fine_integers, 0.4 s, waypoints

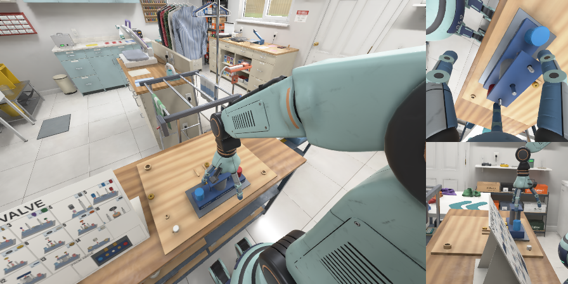R 259 -34 157, -7 0 -100, 100 -1 -7, 142, tips 0 -82 147, 73 41 146, -72 41 146. Base. Camera 43 165 634, 60 -39 -70, -55 -84 0
25907,-3365,15659,-21940,-21725,807,14210,0,-8185,14653,7256,4110,14639,-7229,4126,14631,0,0,0

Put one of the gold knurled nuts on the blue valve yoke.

25630,-3423,16059,-22027,-21641,747,14210,0,-7582,14654,6598,3776,14644,-6575,3841,14631,18,-23,1
